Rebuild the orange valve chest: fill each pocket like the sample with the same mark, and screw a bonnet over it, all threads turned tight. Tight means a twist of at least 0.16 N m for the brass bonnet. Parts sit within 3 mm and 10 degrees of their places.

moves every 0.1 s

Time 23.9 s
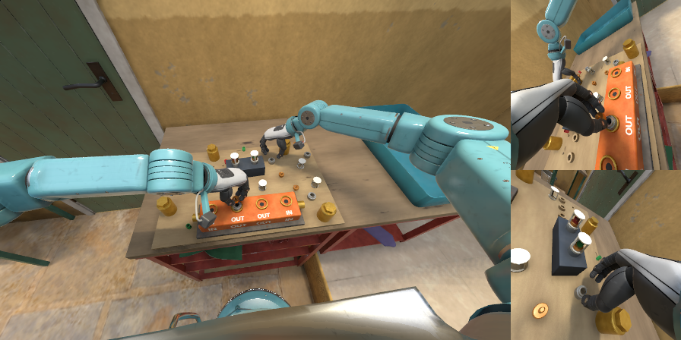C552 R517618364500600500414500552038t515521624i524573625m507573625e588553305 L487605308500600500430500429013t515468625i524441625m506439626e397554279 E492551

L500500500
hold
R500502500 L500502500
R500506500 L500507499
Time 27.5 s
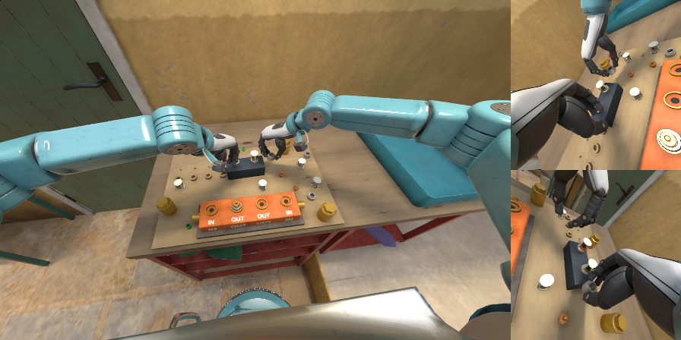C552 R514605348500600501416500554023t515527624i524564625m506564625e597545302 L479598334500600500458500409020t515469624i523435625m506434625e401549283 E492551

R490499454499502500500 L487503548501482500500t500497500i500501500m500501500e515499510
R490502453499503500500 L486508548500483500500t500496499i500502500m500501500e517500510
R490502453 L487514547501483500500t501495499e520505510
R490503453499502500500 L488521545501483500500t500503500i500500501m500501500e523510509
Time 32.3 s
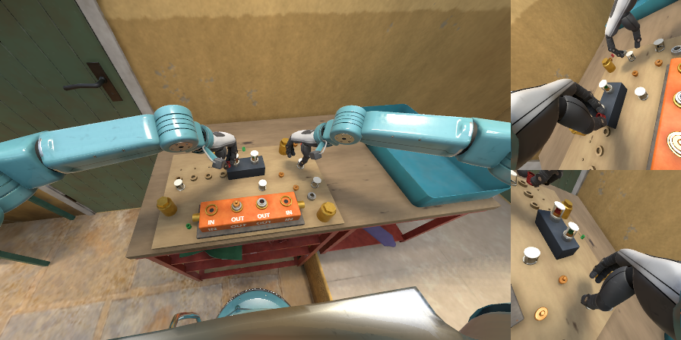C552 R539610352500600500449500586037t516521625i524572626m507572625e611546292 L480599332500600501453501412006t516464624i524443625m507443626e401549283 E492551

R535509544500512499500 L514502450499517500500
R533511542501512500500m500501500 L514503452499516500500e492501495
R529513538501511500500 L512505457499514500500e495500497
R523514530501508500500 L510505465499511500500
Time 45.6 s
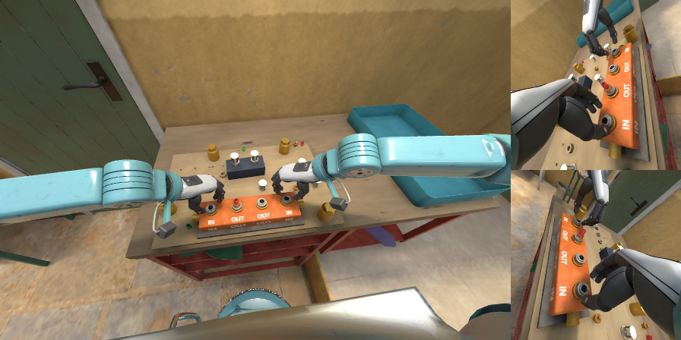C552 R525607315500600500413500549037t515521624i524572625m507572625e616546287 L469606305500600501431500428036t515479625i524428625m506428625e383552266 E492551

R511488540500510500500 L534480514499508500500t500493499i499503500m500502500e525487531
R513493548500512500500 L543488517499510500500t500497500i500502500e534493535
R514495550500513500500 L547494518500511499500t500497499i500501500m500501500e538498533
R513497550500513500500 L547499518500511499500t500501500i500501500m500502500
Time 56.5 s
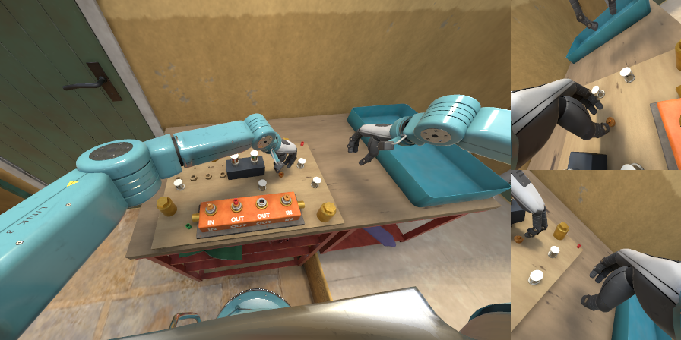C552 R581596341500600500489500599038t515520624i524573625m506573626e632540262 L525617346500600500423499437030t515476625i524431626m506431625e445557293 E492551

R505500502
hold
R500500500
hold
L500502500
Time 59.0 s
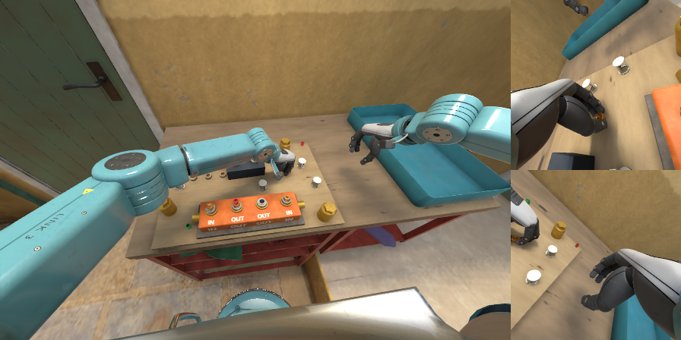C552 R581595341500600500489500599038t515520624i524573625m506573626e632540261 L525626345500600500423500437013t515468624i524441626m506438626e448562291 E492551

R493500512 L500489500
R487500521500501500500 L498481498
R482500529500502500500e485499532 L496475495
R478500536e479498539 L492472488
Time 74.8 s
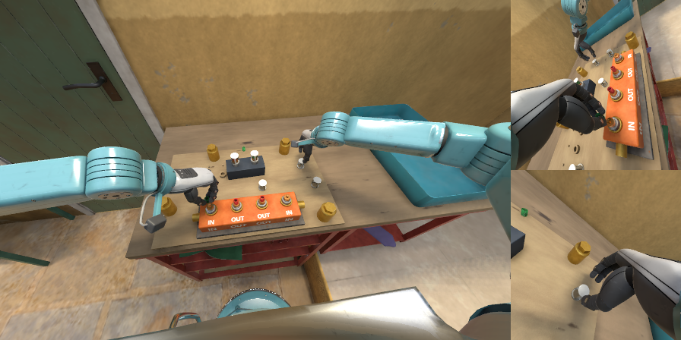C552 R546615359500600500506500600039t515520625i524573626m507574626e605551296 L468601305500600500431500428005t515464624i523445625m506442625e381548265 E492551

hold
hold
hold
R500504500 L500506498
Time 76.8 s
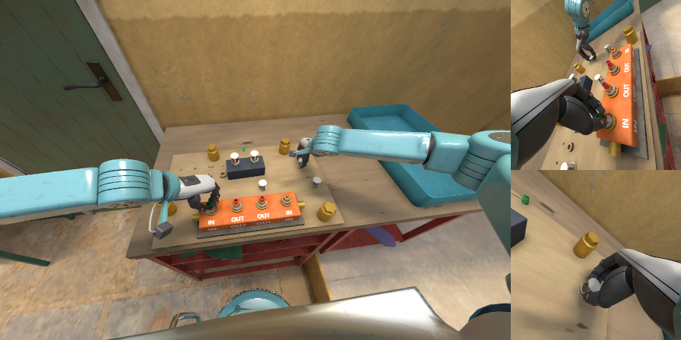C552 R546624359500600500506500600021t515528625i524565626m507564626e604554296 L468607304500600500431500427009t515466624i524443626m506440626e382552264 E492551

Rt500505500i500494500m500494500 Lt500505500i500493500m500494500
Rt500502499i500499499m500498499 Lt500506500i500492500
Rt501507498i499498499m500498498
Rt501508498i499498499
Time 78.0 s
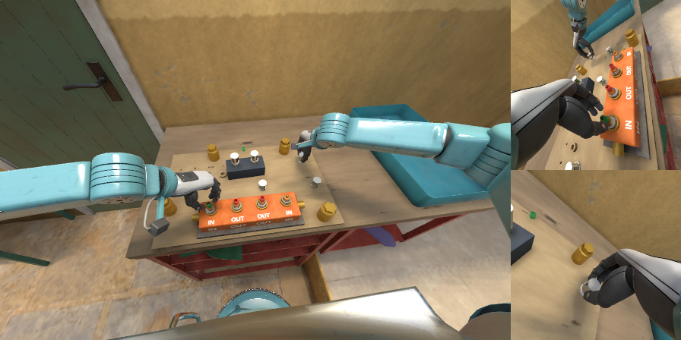C552 R544612356500600500500500600019t515529624i524564626m506562625e606550295 L468603304500600500431500427022t514472624i524434626m506434626e381550264 E492551

R479467474500485500500 L491485501500497500500t501502500i500498500m500498500
R475473470500482500500e505486498 L487487502500496500500t501508500i500493500m500493500
R474478469500481500500e503487499 L484490503500496500500i500493500
R474484469500481500500 L483493502500495500500
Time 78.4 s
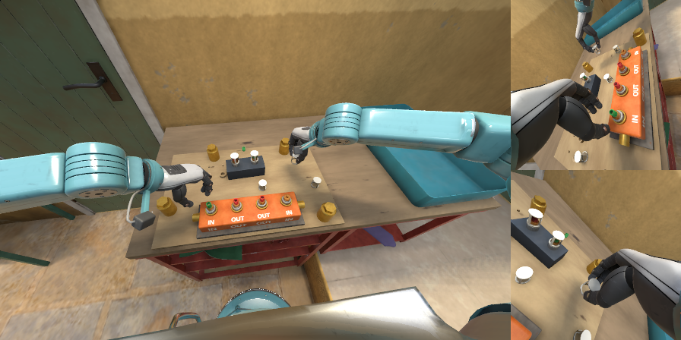C552 R533601343500600501475499597019t515529624i524564626m506562625e608544294 L462598305500600500436500423035t515478625i524428626m506428626e378545261 E492551

R474488469499482500500 L482494502500495500500t500502500
R474491469499482500500 L481495503500495500500
R474493469500482500500t499507498 L481497503500495500500
R474495469500482500500 L481498503500495501500
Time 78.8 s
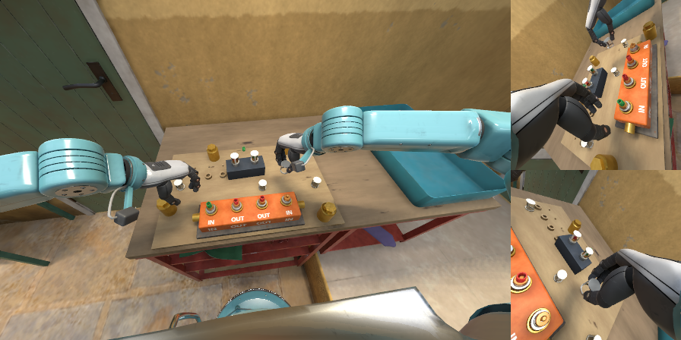C552 R522597330500600501450499587019t515529624i524563625m506562625e607543295 L454596306500600500442500419037t515480624i524427626m506427626e374544255 E492551

R474497469500481500500 L481498503500495501500
R474498469499481500500e489497508 L481499503500494500500
R475499470499482500500e490498508 L481500503500494500500
R477500472500484500500e487498509 L482500503500495500500
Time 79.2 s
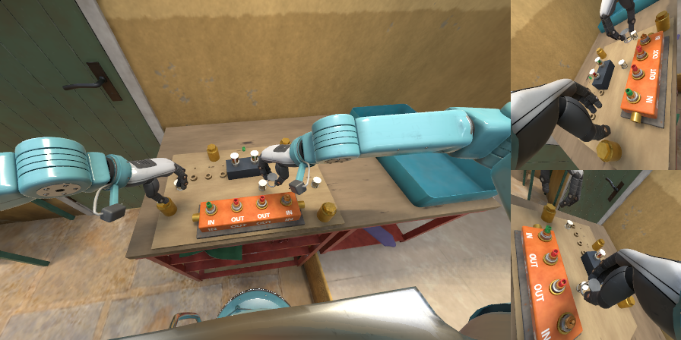C552 R512596317500600500429500570019t514529624i523563625m506562625e603543299 L446596307500600500449500414037t515480625i524427626m506427626e372543249 E492551

R480501475500485500500 L484500503500496500500
R485501482499489501500 L488500502500497500500
R490502488499493501500 L492500501500498500500
R496502494
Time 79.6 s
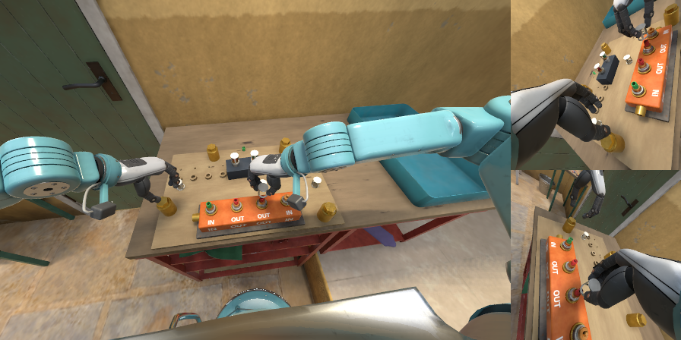C552 R506597310500600500420500559019t514529624i523563625m506562625e599543301 L441595308500600500452500412037t515480625i524427626m506427626e370543245 E492551

R499501498500499500500
hold
L500500500
hold
R500503500t501507499
R500509499
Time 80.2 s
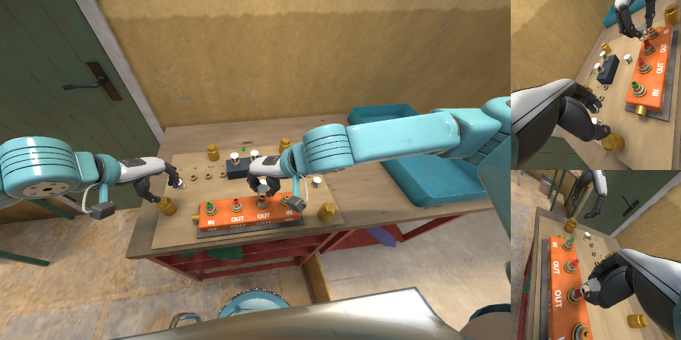C552 R506598310500600500419500559019t514529624i523563625m506562625e599543301 L441596308500600500452500412037t515480625i524427626m506427626e370543244 E492551

R500514499499500501500
R500515499
R500513500
R500510500
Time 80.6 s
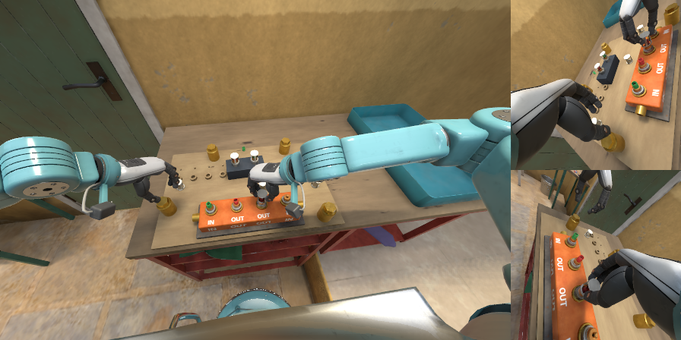C552 R506604310499600499419500559019t514529625i523563625m506562625e599547301 L441595308500600500452500412037t515480625i524427626m506427626e370543244 E492551

R500508500
R500507500
R500506500
R500505500
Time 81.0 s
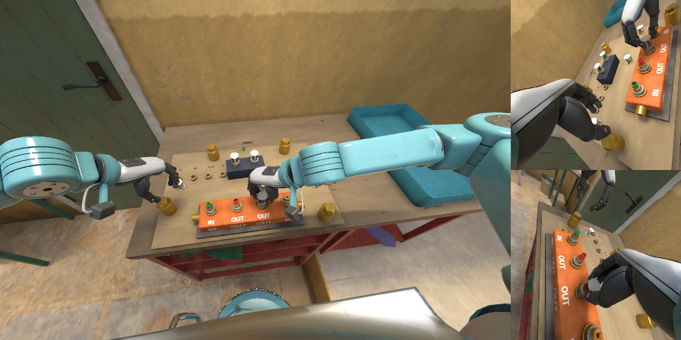C552 R506606309499600499419500559019t514529625i523563625m506562625e599549300 L441595308500600500452500412037t515480625i524427626m506427626e370543244 E492551

R500503500t501504499i500498499m500498499
Rt501500500i500499500m500499500
Rt500499500i500501500m500501500
Rt500499500i500502500m500502500
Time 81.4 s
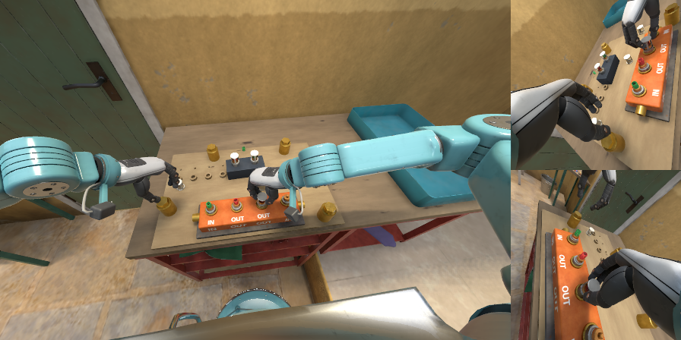C552 R506607310499600499419500559021t515527625i524564625m506563626e599550300 L441595308500600500452500412037t515480625i524427626m506427626e370543244 E492551

Rt500498500i500503500m500503500
Rt500497500i500503500m500503500
Rt500493500i500508500m500509500
hold
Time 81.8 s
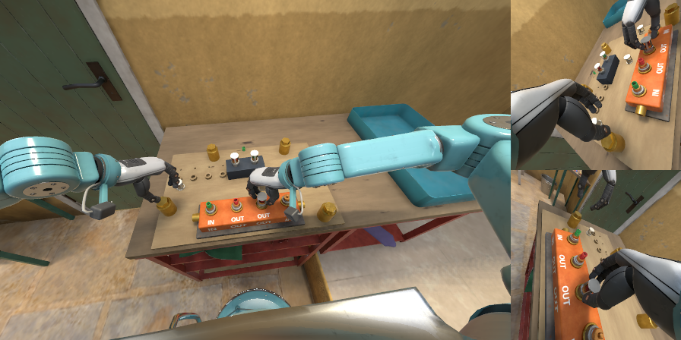C552 R506607309499600499419500559033t515523625i524570625m506570626e599550300 L441595308500600500452500412037t515480625i524427626m506427626e370543244 E492551

hold
Rt500499500i500501500
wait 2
R500497500 L500500501
R500491500 L499500503500502500500
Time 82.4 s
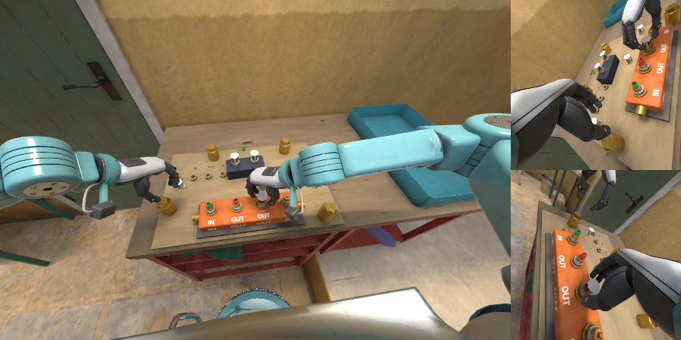C552 R506606309499600499419500559038t515520625i524573625m506573626e599549300 L441596308500600500452500412037t515480625i524427626m506427626e370543244 E492551

R499484505500501500500 L498500506500505500500
R497479513500502500500 L497499509500507500500
R494480525500504500500e492484506 L496500512500509500500
R490487539500507499500e486487509 L496500515500512500500
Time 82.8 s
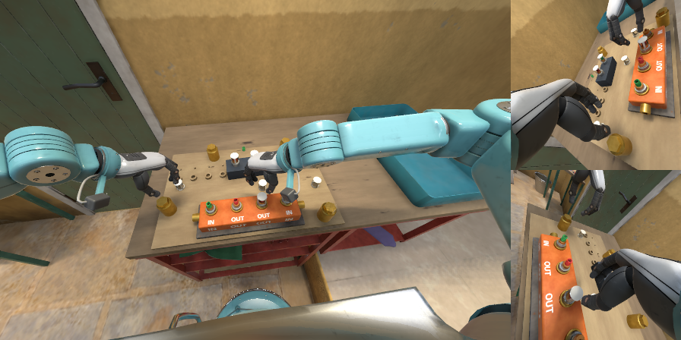C552 R504598317499600499422500563038t515520625i524573625m506573626e597544302 L440596312500600500442500419037t515480625i524427626m506427626e370542246 E492551

R488493549500508499500e481492510 L495501516500513500500
R487496551501509500500e479496510 L495501516500513500500
R488498551501509500500 L495502515500512500500
R488499551501509500500 L495504515500512500500
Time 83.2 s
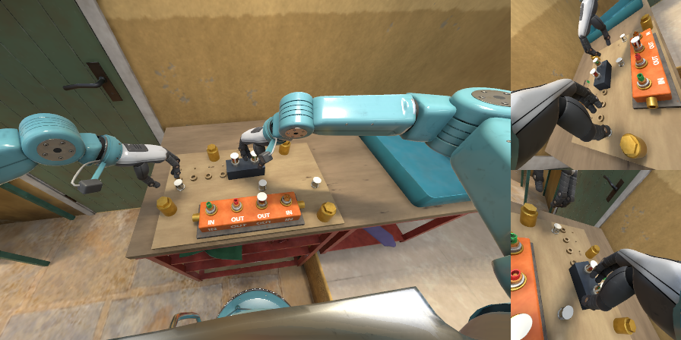C552 R499597339500600499431501572038t515520625i524573625m506573626e589542306 L438596319500600500428500431037t515480625i524427626m506427626e372542249 E492551

R487501552501509500500 L495506515500513500500
R487503551501508500500 L495507516500513500500
R488507550501508500500e468503508 L495509516501513500500
R488512550501509500500e464505507 L495511516501513500500
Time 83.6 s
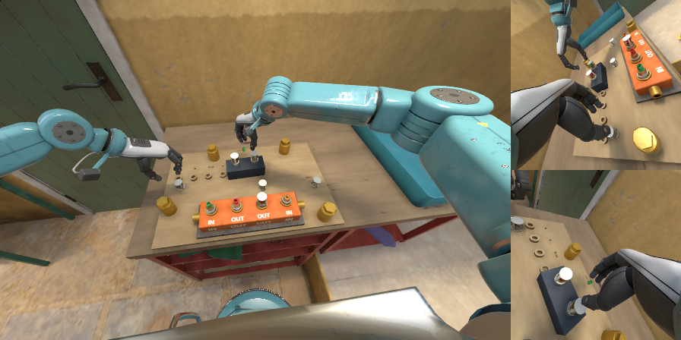C552 R493599360500600499440501580038t515520625i524573625m506573626e576543310 L436600326500600500416500446037t515480625i524427626m506427626e374544255 E492551

R488518548501509500500t501506500i500495500m500494500e461509505 L495515515500513500500
R489524546501508500500 L495519515500512500500
R491529540501506500500t500503500i500498500m500498500 L496523514500511501500
R493533531501505500500t500506499i500498500m500498499 L496526512501510501500e512511515
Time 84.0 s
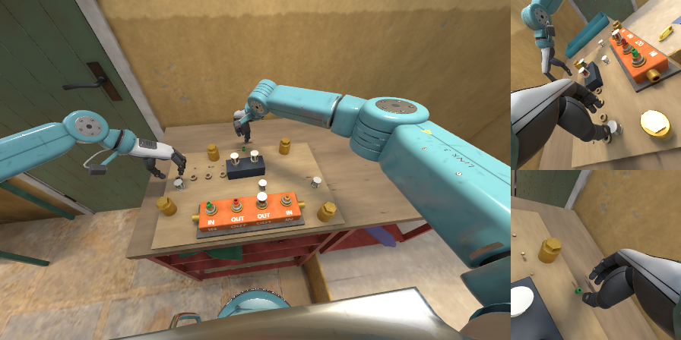C552 R489609378500600499449501586028t515526625i524569625m506569626e558549311 L434608332500600500408500461037t515480625i524427626m506427626e379549261 E492551

R495532520501504500500t500501500m500499500 L497525508501507500500e509509510
R497526510 L498520504500503500500
R499517504t500499500 L500512501
hold
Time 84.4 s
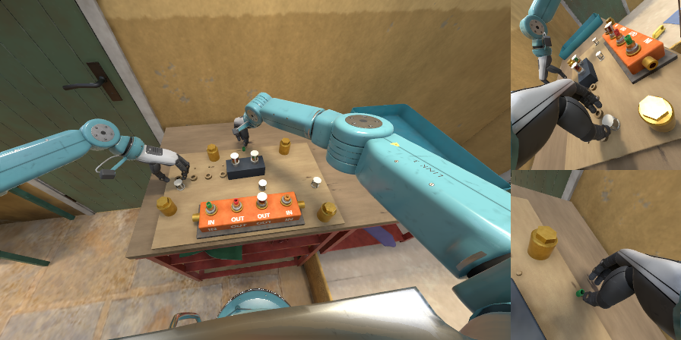C552 R488618382500600500451500587026t515527625i524567625m506567626e548555309 L433615334500600500406500465037t515480625i524427626m506427626e382552265 E492551

L500501500
R500501500
hold
R500502500 L500501500
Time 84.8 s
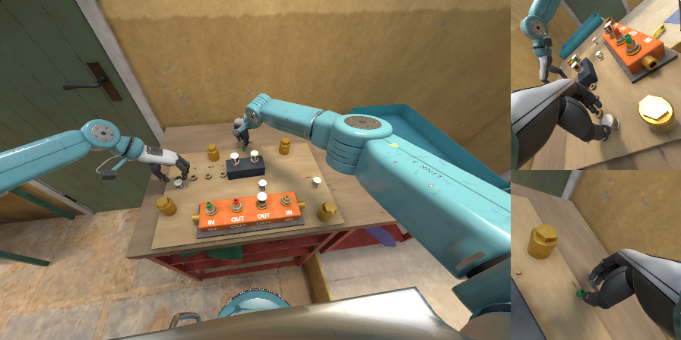C552 R488618382500600500451500587026t515527624i524567625m506567626e547555308 L433615334500600500406500465037t515480625i524427626m506427626e382553265 E492551

R500508498 L500508499
R501516496 L499516498
R501518497 L499518499
R501516499 L500515500
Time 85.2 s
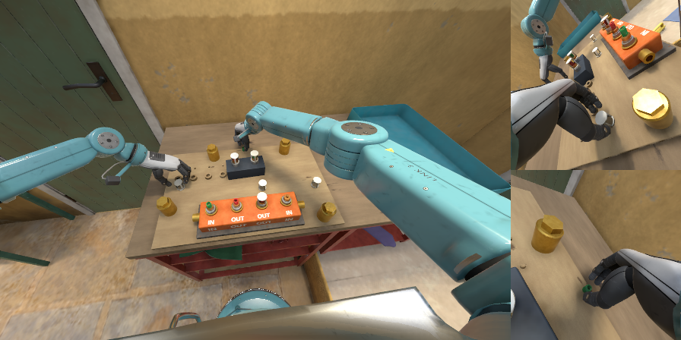C552 R488624381500600500451500587026t515527624i524567625m506567626e547558308 L433621333500600500406500465037t515480625i524427626m506427626e382555264 E492551

R500511500 L501510500
R500507500 L500506500
L500503500
hold
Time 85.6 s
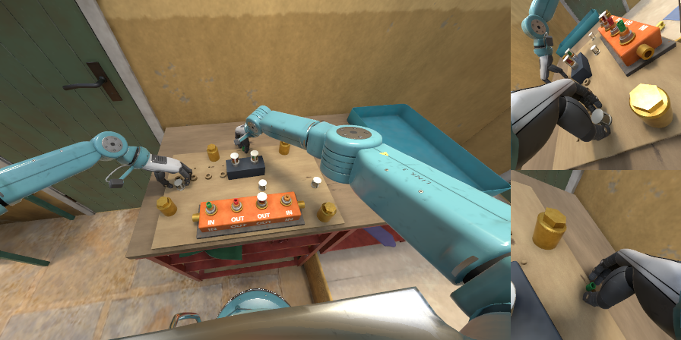C552 R488627381500600500451500587026t515527624i524567625m506567626e545560307 L433624333500600500406500465037t515480625i524427626m506427626e383557265 E492551

hold
Rt500505500i500495500m500494500 Lt500494500i500506500m500506500
hold
Rt500505500i500495500m500494500 Lt500494500i500507500m500506500
Rt500505500i500495500m500494500 Lt500495500i500507500m500506500
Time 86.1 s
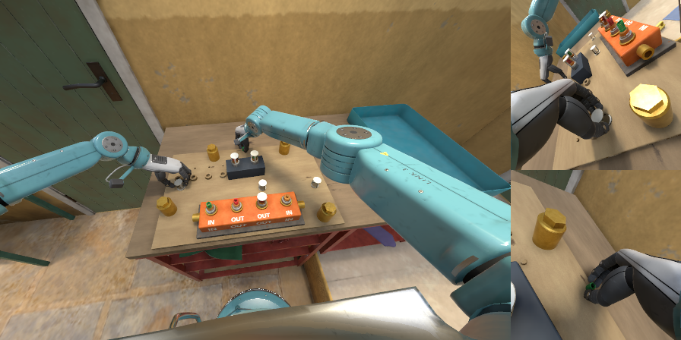C552 R488627381500600500451500587015t515532625i524562626m506561626e545560307 L433624333500600500406500465025t515473625i524434626m506434626e383557265 E492551

Rt500505500i500495500m500495500 Lt500496500i500507500m500506500
Rt500505500i500495500 Lt500495500i500507500m500506500
Rt500504499i500497499m500497499 Lt500498499i500502499m500502499
Rt500506498i499497499m500496498 Lt500494498i499503498m500502498
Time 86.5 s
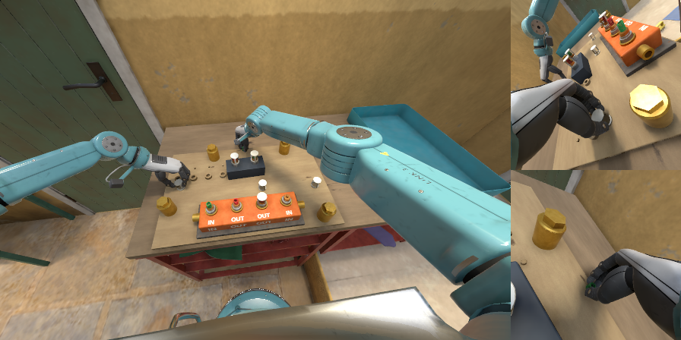C552 R488627381500600500451500587007t515536625i524558625m506557626e545560307 L433624333500600500406500465020t515473625i524438626m506438626e383557265 E492551

Lt501492497i499503498m500502498
Rt501506498i499496499m500496499 Lt501491498m500503499
R500497500i500496499m500497499 L500498500i500504499
R499490500t500504499i500497499 L500492500t500493499
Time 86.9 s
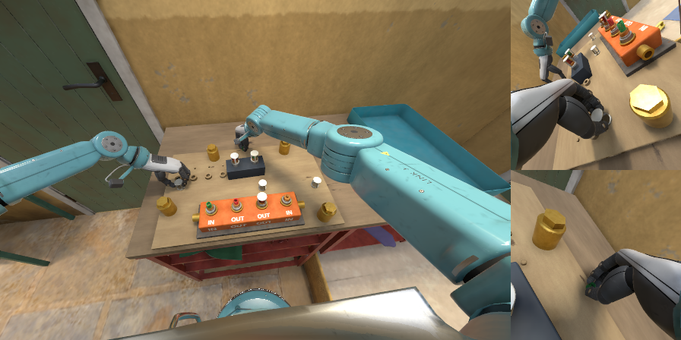C552 R488626381500600500451500587005t516536624i524557626m506556625e546560307 L433623333500600500406500465019t515471624i524438625m506438626e383557265 E492551

R500479498 L501484500
R502469495500499500500 L502475499
R507461489500497500500m500498499e532476510 L507469496500499500500
R511458480500495500500 L515467492500496500500
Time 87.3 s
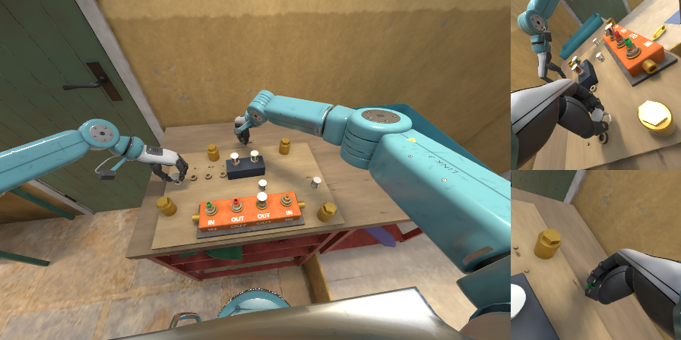C552 R490612378500600501449499586006t515536624i524557625m507556625e555553310 L435612332500600500407500464019t515472624i524438625m506438626e381552264 E492551

R516461470500493500500 L524469489500494500500e494482497
R520467463499491500500t501506498 L530473486500493500500e496483499
R523477458499490500500 L534478484500493500500e498486500
R524486454499489500500i499497499m500497499 L535483483500492500500e501489503
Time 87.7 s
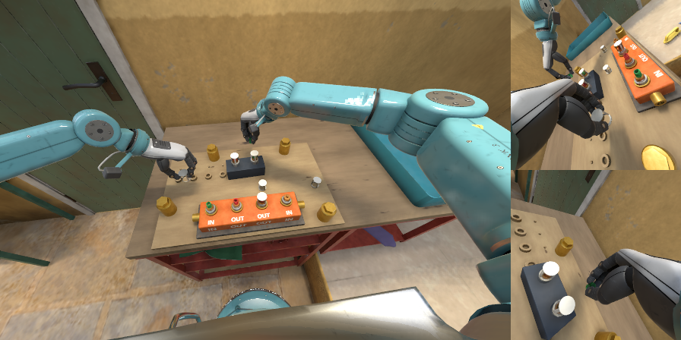C552 R498600362500600501438499579006t516536624i524557625m507556625e575545310 L448602326499600500411500454019t515472624i524438625m506438626e380546263 E492551

R525494452499488500500 L537487482500491499500
R526498451499488500500t500506499 L538489482499491499500
R526500451499488500500 L538492482499491499500t502493498
R526501451499488500500e540496480 L538494482500491500500
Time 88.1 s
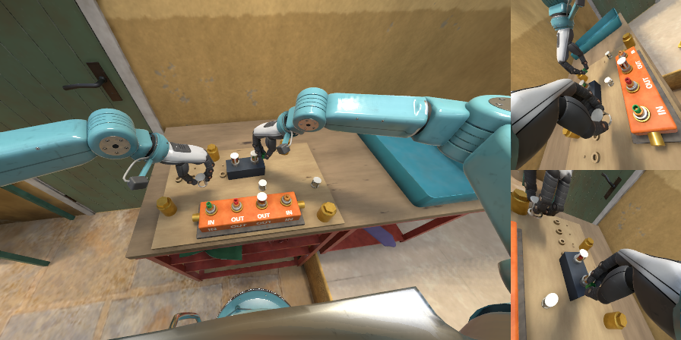C552 R509599342500600501426499567006t515536625i524557625m507556626e594544303 L464597318500600500418500443019t515472624i524438625m506438626e382543267 E492551

R526502451499488500500 L539496481500491500500
R525502451499488500500t501504498i500497499m499498499 L539498481500491500500
R524503453499488499500t500503499i500498500 L538499482500491499500
R522504457499489499500 L534500484500491499500e524503521
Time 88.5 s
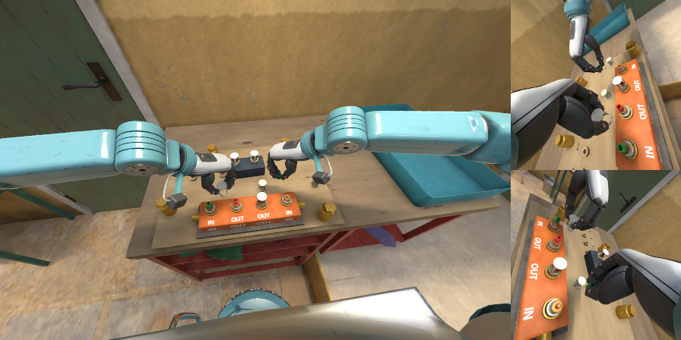C552 R520599322500600501416499554006t515536624i524557626m506556625e609543294 L480596311500600501426500433019t516472624i524438625m506438626e390544275 E492551

R518505465498491500500t500504499i499498499m500498499 L527501487499493499500
R513505475498494500500 L518502491499496500500
R508505485499496500500 L510502495500498500500
hold
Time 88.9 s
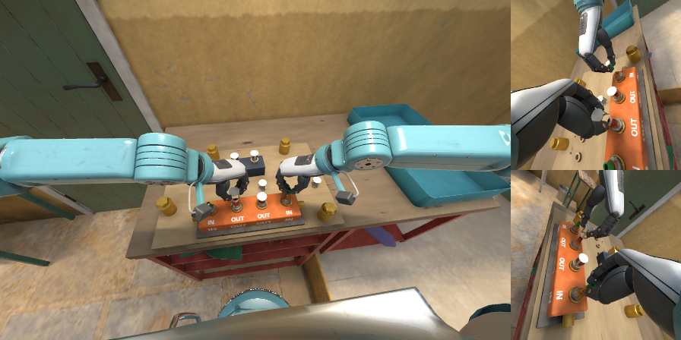C552 R525601313500600500411500547006t515536624i524557625m506556625e616544287 L487597307500600500429500429019t516472624i524438625m506438626e396545281 E492551

hold
L500500500
Rt501505498
R500500500 L500501500
R501503500i500497499 L500507499
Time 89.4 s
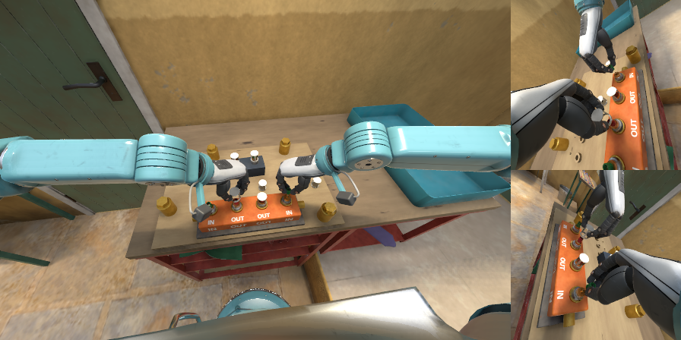C552 R525601313500600500411500546006t516536624i524558625m506556625e617544286 L487597307500600500429500429019t516472624i524438625m506438626e397545281 E492551

R501506500 L499513499
R501507500 L499515499499499501500
R501507499 L499514500
R501507500 L500511500500500500500
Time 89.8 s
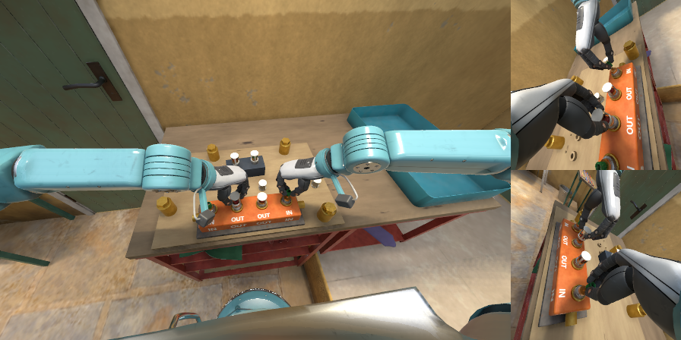C552 R525604312500600500411500546005t516536624i524557625m506556625e617545286 L487603307499600499430499429019t516472624i524438625m506438626e397549280 E492551

R500506500 L500509500
R499505500 L500508500
R500505500 L500507500
R500504500 L500505500
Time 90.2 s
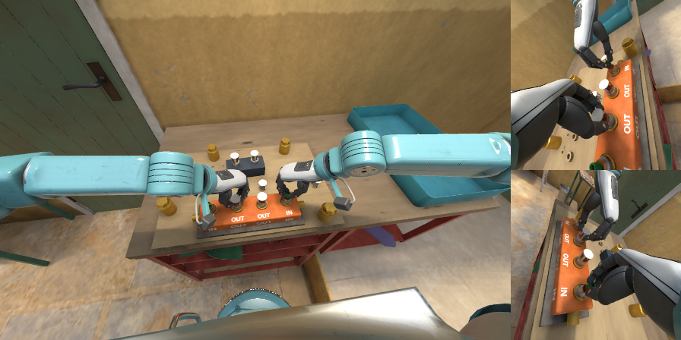C552 R525606313500600500411500546005t516536624i524557625m506556625e617546286 L487606307500600500430500429019t516472624i524438625m506438626e397551280 E492551

R500503500t500503499 L500504500t500495499i499503499
Rt500501500i500499500m500499500 Lt500498500i500501500m500501500
Rt500499500i500501500m500501500 Lt500501500i500499500m500499500
Rt500499500i500502500m500502500 Lt500501500i500499500m500498500
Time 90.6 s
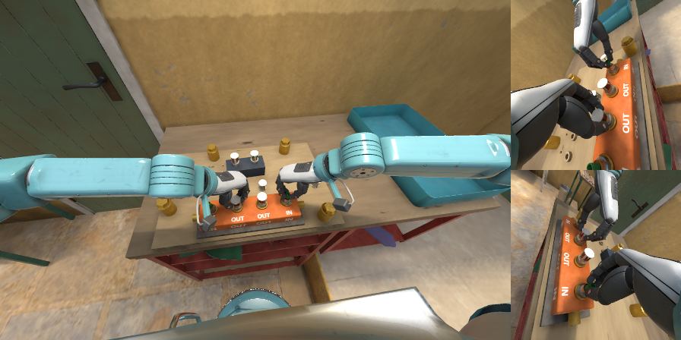C552 R525607313500600500411500546007t516535624i524558625m506556626e616546286 L487607307500600500430500429020t516473624i524437626m506437626e397552280 E492551

Rt500498500i500502500m500502500 Lt500502500i500498500m500498500
Rt500498500i500503500m500503500 Lt500502500i500497500m500497500
Rt500494500i500506500m500507500 Lt500505500i500493500m500493500
Ri500506500m500508500 Lt500506500i500492500m500492500
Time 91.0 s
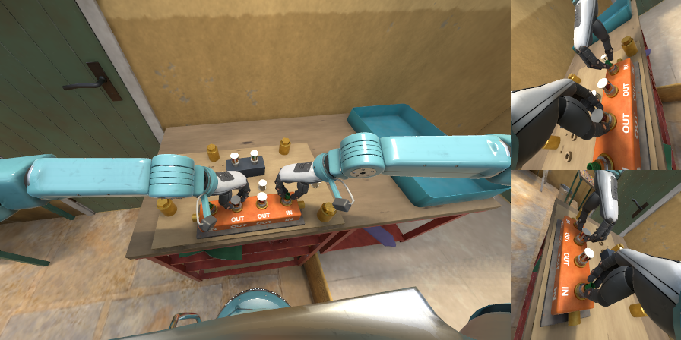C552 R525607313500600500411500546014t515532624i524561625m506560625e617546286 L487607307500600500430500429027t516475624i524433626m506433626e397552280 E492551

Lt500504500
Rt500498500
Ri499501500
hold
R500499500 L500499500
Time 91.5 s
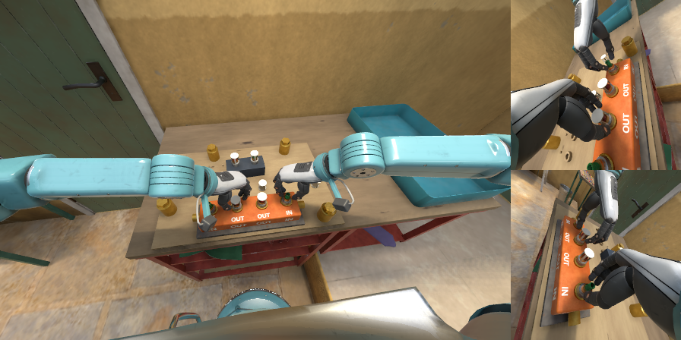C552 R525607313500600500411500546023t515528624i524566625m506566626e617546286 L487607307500600500430500429037t515479624i524428626m506427626e397552280 E492551

R500493500 L500494500
R501488501500501500500 L500488500
R506487505500505500500 L502483503500502500500
R513490509500510500500 L505481506500505500500
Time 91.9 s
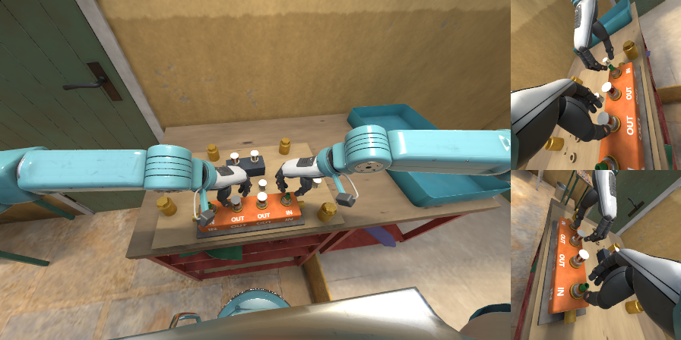C552 R527603314500600500414500551023t515528624i523566625m506566626e617545286 L487602308500600500428500430037t515479624i524428626m506427626e397549280 E492551

R518494513500514500500e509493491 L510487512500510500500e508485507
R520498516500517500500 L514495517500514500500
R521501517500518500500 L516500520500515500500
R522502517500517500500 L516501521500515500500
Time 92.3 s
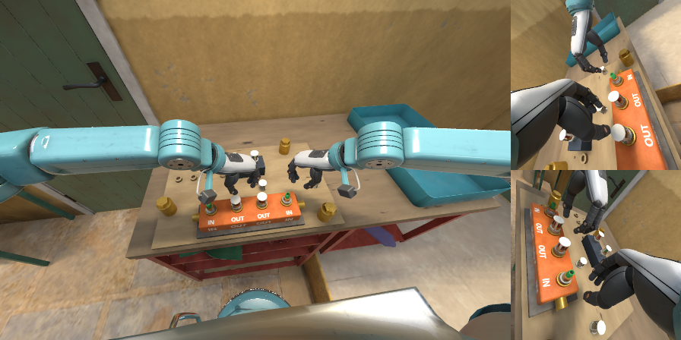C552 R535602320500600500429500570023t515528624i523566625m506566626e621543281 L493600315499600500416499445037t516479624i524428626m506427626e402545284 E492551

R522502517500517499500 L515503520500516500500
R521504517500518499500 L515504520500516499500
R521506517500518500500 L515507520500515499500
R522507516500517500500t500496500i500503500m500503500 L516509520501515500500i500499500
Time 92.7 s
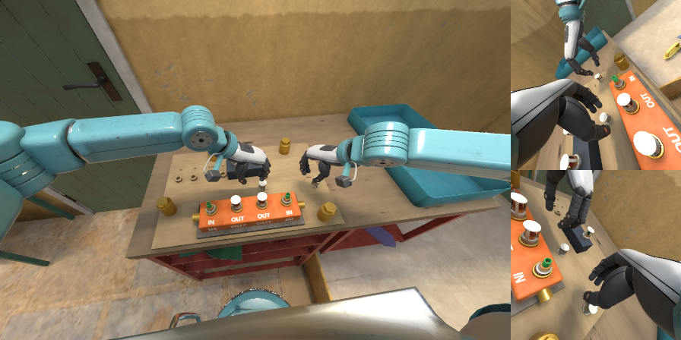C552 R544604328500600500449500586023t515528624i523566625m506566626e623544278 L499602323500600499406500466037t516479624i524427626m506427626e410545288 E492551

R522509516500517500500t500492500i500507500m500507500 L516512519501516500500
R521512517500517500500 L516515519501516500500
R519516516501516500500 L514521518500514500500
R517519513501514499500 L512524515500512500500
